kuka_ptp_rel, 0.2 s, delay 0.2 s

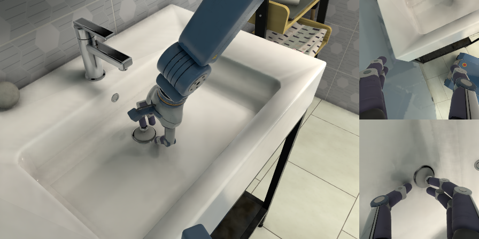R joints 121 1 90 132 19 -80, 634 -288 31, 29 -25 -93, 49 -79 36, 31, tips 0 -24 145, 12 27 144, -12 23 146. L joints 150 -4 109 56 -28 -23, 593 130 207, 37 -35 -86, -89 -42 -21, 126, tips 0 75 145, 12 -74 147, -12 -74 147. Torso joints 672. Camera 587 216 580, -2 -70 -72, -100 3 -1

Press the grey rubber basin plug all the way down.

R: PTP_REL {A1 -0.03, A2 0.01, A3 -0.06, A4 0.09, A5 0.03, A6 -0.10}
R: GRIP(16.6)
R: SET_index({index_x 0.0, index_y -2.3, index_z 0.7})
